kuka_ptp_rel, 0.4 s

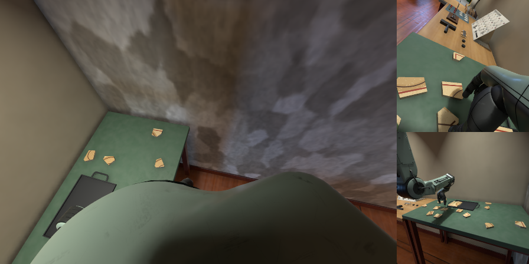R joints -39 1 99 32 -90 -67, 315 334 74, -2 -8 -100, -33 94 -7, 44, tips 19 13 149, 19 99 150, 8 52 89, -13 48 79. Torso joints 840. Base. Camera 84 -43 945, 41 -33 -85, -62 -78 0

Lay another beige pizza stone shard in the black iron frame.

PTP_REL {A1 -5.43, A2 -3.83, A3 2.35, A4 3.76, A5 -9.42, A6 -21.01}
